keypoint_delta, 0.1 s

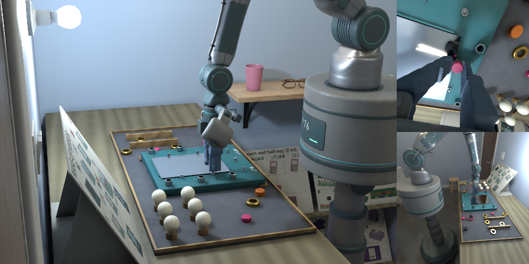R 51 599 1400, 1 100 -4, 27 -4 -96, 22. Base. Camera 663, 0 34 94, 100 -1 0

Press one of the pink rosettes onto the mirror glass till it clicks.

R500506501502500493498501509 B500500500
